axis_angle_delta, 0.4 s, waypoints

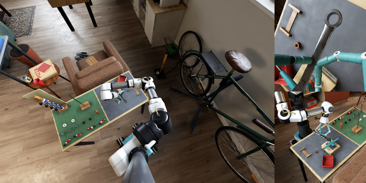R 490 -185 78, 9 -41 -91, 10 91 -40, 10, tips 0 -25 168, 5 -4 167, -3 -3 167. Camera 36 -62 1166, 33 -25 -91, -63 -78 -1

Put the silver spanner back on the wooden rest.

position: 0.0 0.3 0.3; rotation: -0.02 -0.06 1.00 2.5; gripper: 0.9; thumb: 0.0 2.5 -1.3; index: -1.9 -0.5 -1.4; middle: 1.7 -0.5 -1.4
